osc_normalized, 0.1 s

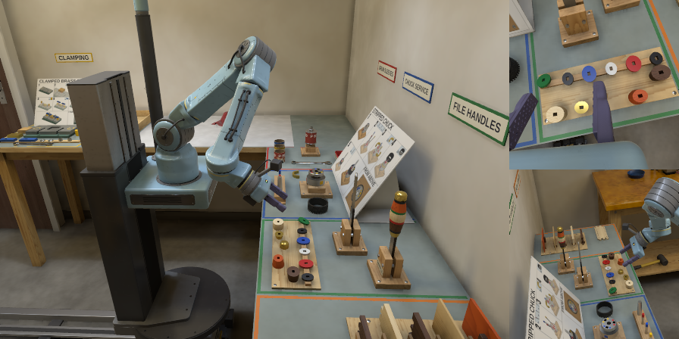R 433 -351 130, 79 -12 -61, -8 -99 9, 72. Base. Camera 419 -1148 592, -6 91 -41, 100 6 -2

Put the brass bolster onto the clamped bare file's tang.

[-0.024, 0.006, -0.015, 0.020, -0.003, 0.029, -1.00, 0.000, 0.000, 0.000]
